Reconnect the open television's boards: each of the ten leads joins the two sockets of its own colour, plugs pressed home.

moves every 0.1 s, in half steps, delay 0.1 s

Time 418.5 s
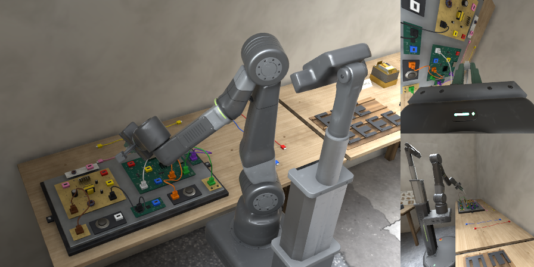C537 R454738536461571559429436529015e547640504

R493502453513468484500
R490504454513468484500
R488508455511468483500
R485512456512470482500
R481518458515472481500
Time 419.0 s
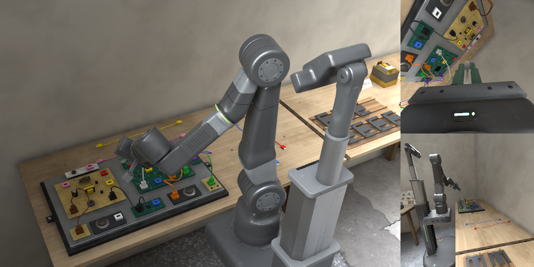C537 R451740523455571555415447498015e547640503

R478526465516474479500
R477534474517476477500
R482542483515478476500
R487546491516480474500
R495548497517480473500
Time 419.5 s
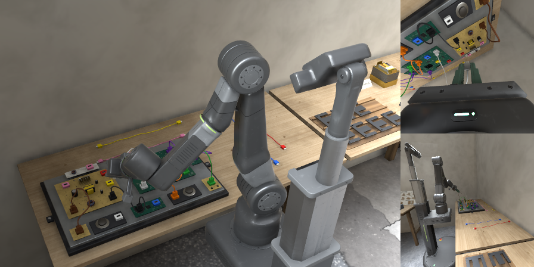C537 R446749516458572555410469471015e534642498

R498550499517480473500
R500552500516482474500
R502556501513484475500
R501570503510488481500
R501580503507492490500
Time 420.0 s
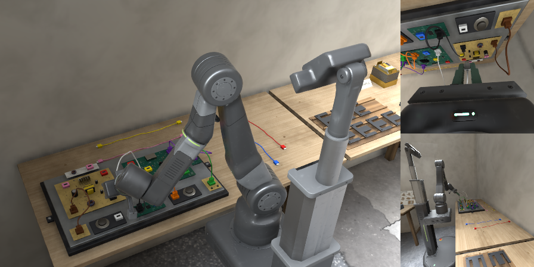C537 R445764515466573560412497453015e518647492

R502578501502496496500
R504564502
R504544502
R502528501
R502514501
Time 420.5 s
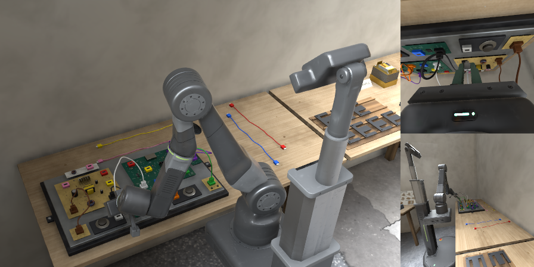C537 R445781515466572560413500451015e501656488

R502504501498502499500
hold
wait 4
R501500503
hold
hold
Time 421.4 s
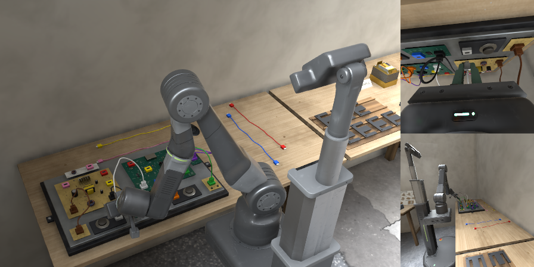C537 R445782515467573560413500452015e500657488

hold
R502510496500498500500
R501522494
R500526496500498500500
R500524500
R502520501
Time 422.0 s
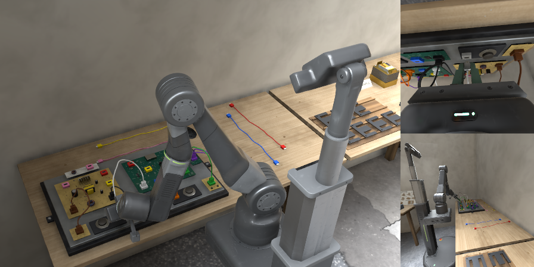C537 R445786514466573560413501451015e496659487

R502518501
R502518501
R502522501
R502520501
hold
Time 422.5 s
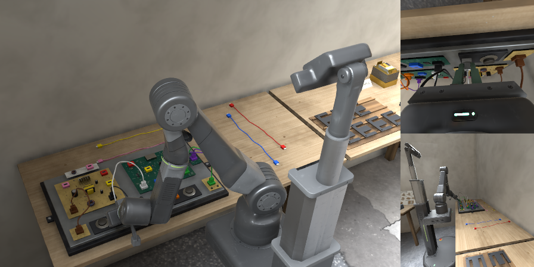C537 R445790514466572561413500450015e492662486

hold
hold
R502506501
R502498501
hold
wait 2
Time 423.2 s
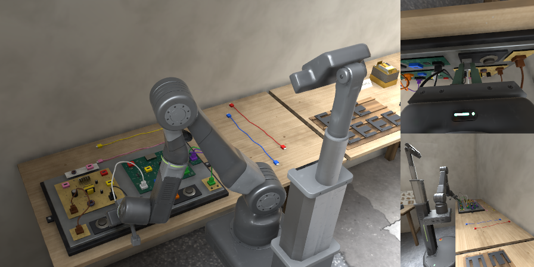C537 R445790514466573560413500450015e493661487

R502498501500500500515
hold
R502496501
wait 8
R502498501
R502494501499500497500
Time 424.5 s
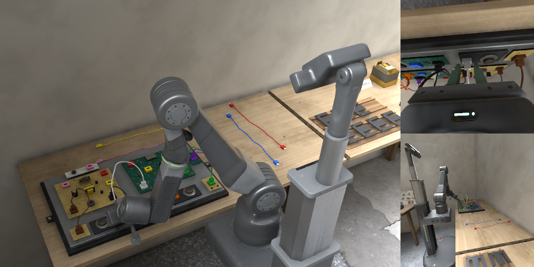C537 R445789514466573560413500450030e493661487

R503474499498500495500
R501450498495502488500
R503438499486504484500
R504438502479504480500
R504442502472502480500
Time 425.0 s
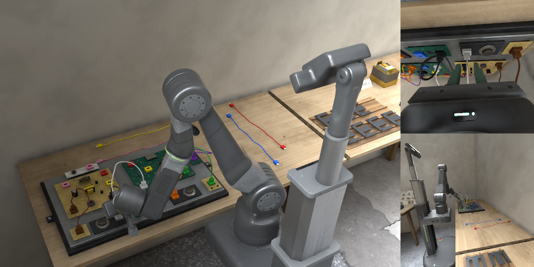C537 R445780514473578556413505451030e503654488

R503446499467500485500
R503442499466500491500
R502434501471498496500
R504418502483498498500
R506404506493500501500
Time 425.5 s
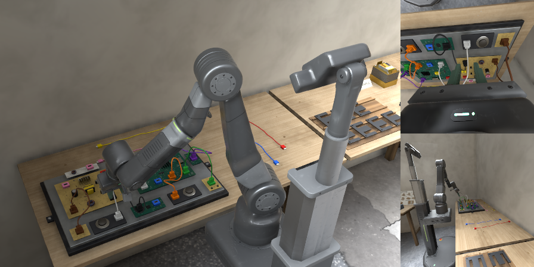C537 R445764514483593531413501450030e521645497

R516408522493508505500
R526424541490518510500
R533446554486524513500
R538464561485528515500
R539476566485532515500
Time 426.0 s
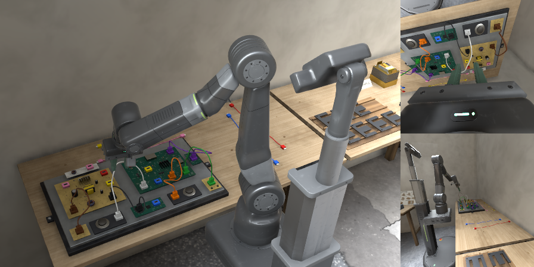C537 R450742521479595523409490460030e541640503

R539482566485534515500
R540486565486534513500
R540488565489534512500
R539490564489534512500
R539494564489532512500
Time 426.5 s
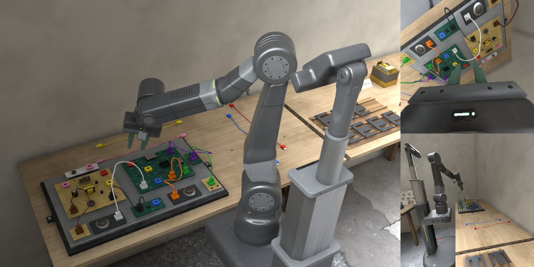C537 R460737539473595518404474492030e555639505

R539494564490534510500
R539494564490534510500
R537494563492534511500
R537496563492534511500
R537498563492536511500
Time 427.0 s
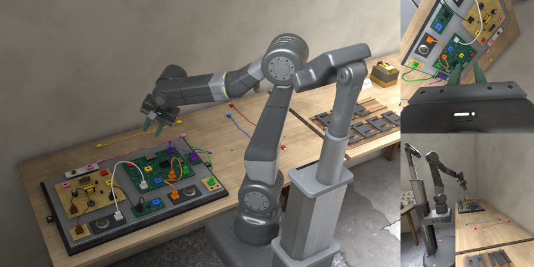C537 R471736557468593518410464526030e560639504

R539498564491536513500
R539496564492534514500
R539496564493534512500
R539498564493534512500
R539500564493536512500
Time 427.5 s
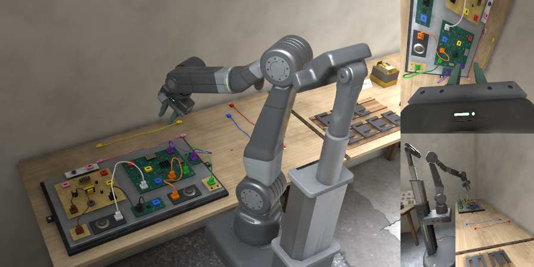C537 R481735574462590521429457556030e560639502

R540500565493536512500
R539500566493534512500
R539500566493534512500
R541502567495534513500
R543504568495534513500
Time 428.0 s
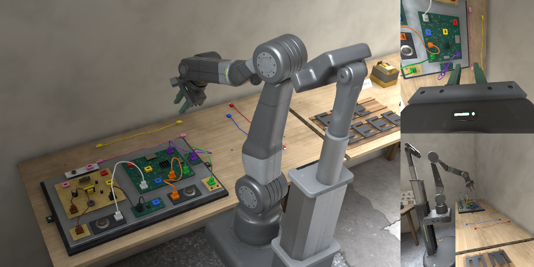C537 R492735592459587528457455578030e556639505

R544504571495536513500
R543506573494536515500
R543508573496534516500
R544510575496534516500
R545512576496534516500
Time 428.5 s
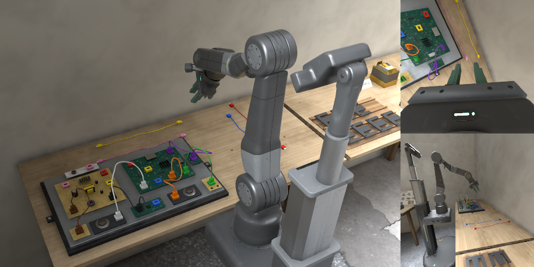C537 R503736612458583537491456589030e551640514

R549514578496534516500
R549518578496534516500
R548524580496534516500
R550528581496534516500
R551534584495534518500
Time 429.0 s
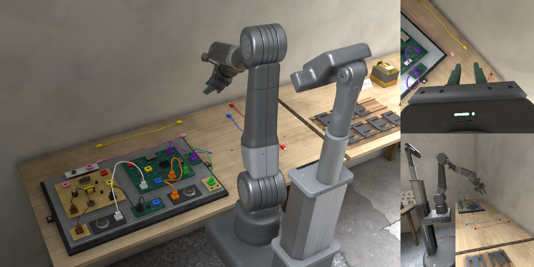C537 R516741633459578547527462588030e548642530

R550540581495532518500
R550546581495532518500
R549552578495532518500
R546560575496532516500
R542566570496530516500
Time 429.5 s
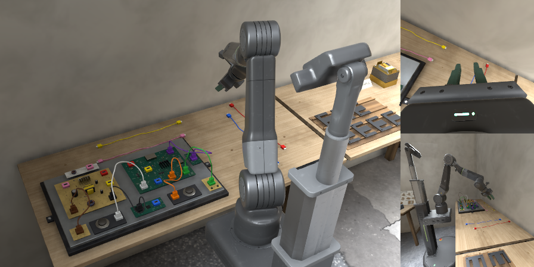C537 R530753656461574555558474577030e549650552

R539572564493528517500
R534580555493528517500
R526590541492526516500
R517596527490524515500
R510592515489520512500
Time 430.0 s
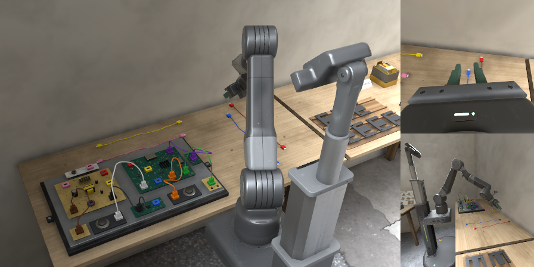C537 R540775673465573559580490559030e552664574

R503582504490516510500
R499560497494510506500
R499540497498504504500
R499518497
hold
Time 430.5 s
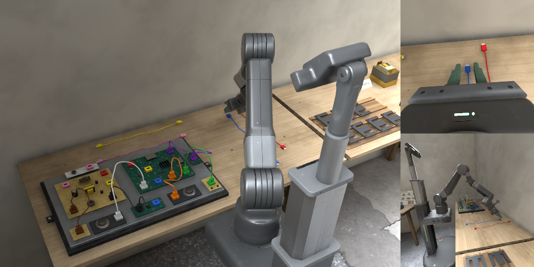C537 R541795676467574558587500549030e553675586

hold
hold
hold
R497498496
R498496495
hold
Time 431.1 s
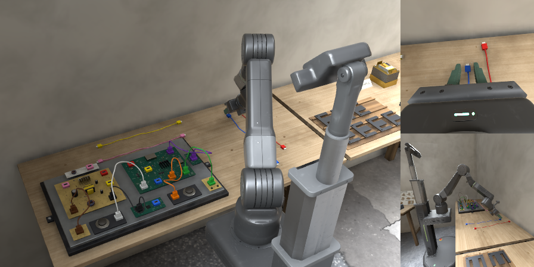C537 R541796675466574558587501549030e553676586

R499498497
hold
hold
R499510497501502498500
R502522496
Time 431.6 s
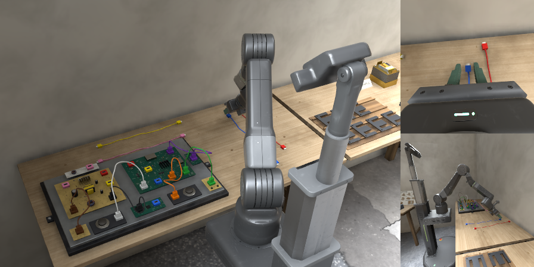C537 R541796675467574558587500549030e553676586

R502526496500502500500
R501520498
R499512497
hold
hold
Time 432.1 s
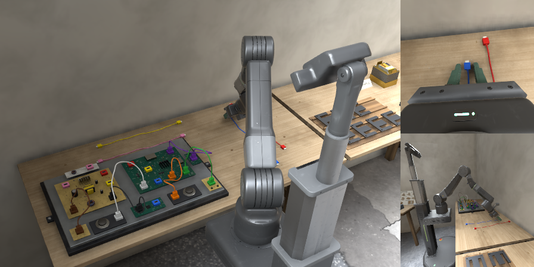C537 R541802675468574559588500548030e554679589

R499498497500500500470
hold
hold
hold
hold
hold
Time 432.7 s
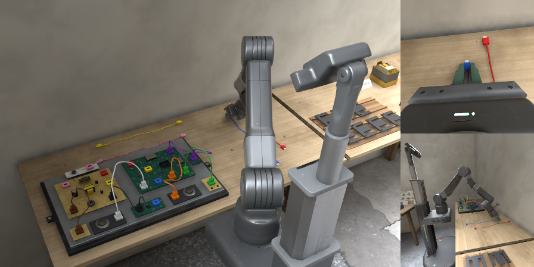C537 R541802675468574559588500548015e553679589

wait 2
R499480497501498498500
R497460496503494495500
R494440494506486492500
R490430493508478489500
R488424489510472485500
R483422489513470484500
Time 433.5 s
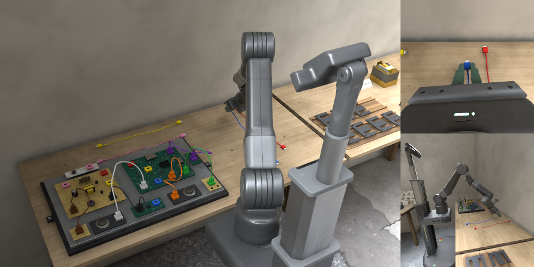C537 R540790674466574558582493556015e553672583

R480422487513470484500
R479424484514470482500
R479426484514470482500
R477426483514470482500
R474428481514470482500
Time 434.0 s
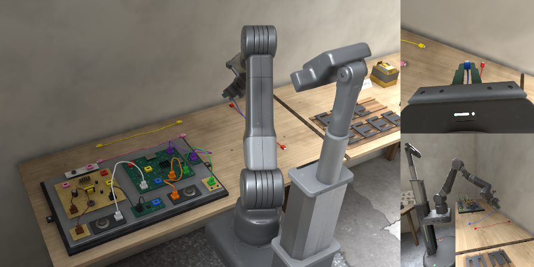C537 R535770671461572557560473575015e551661570

R472430480514470482500
R470432480512470482500
R468434479512470482500
R469436477514470482500
R468438476513470484500
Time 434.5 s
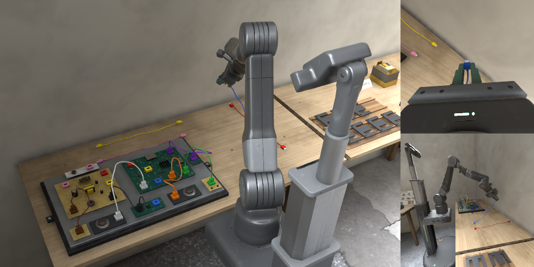C537 R527751666458573554531455584015e549653558

R464440474514470482500
R462442473514470482500
R459444471512468482500
R459448471512468482500
R455452469511470483500
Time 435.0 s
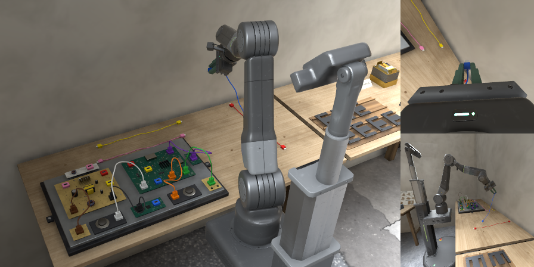C537 R517735659455574551498442582015e547648547

R454456467511470483500
R453460466511470483500
R451464465511468483500
R449468464509468482500
R447472463509468482500
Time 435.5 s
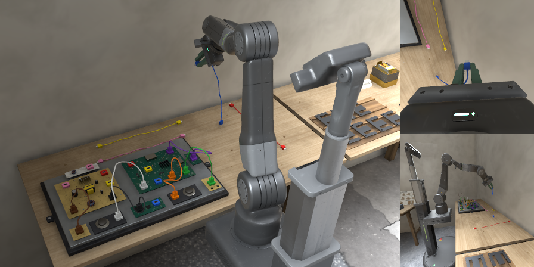C537 R505724651453576545465437570015e545645538

R447476463509468482500
R447480463509470482500
R446482462509470482500
R446484460509468482500
R446488462508468484500
